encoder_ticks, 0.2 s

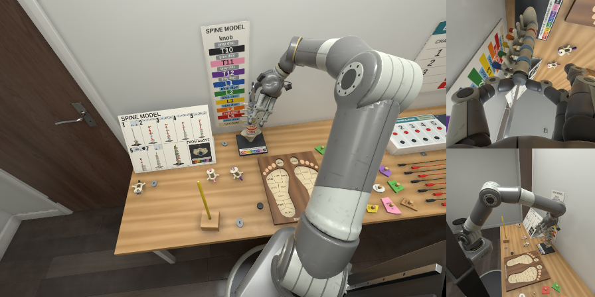R joints 78 37 30 81 -4 76 138, 523 -442 278, 47 29 -83, -73 66 -17, 21, tips 0 -25 158, 30 94 176, 0 19 160, -30 97 176. Torso joints 710. Base. Camera 122 156 858, 46 -44 -77, -76 -64 -8
2931,2466,2395,2969,2004,2910,3617,21,0,-25,158,30,94,176,0,19,160,-30,97,176,710,0,0,2048

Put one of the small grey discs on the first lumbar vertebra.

2929,2468,2394,2966,2003,2911,3618,25,0,-28,158,30,95,177,0,22,160,-30,97,176,710,0,0,2048
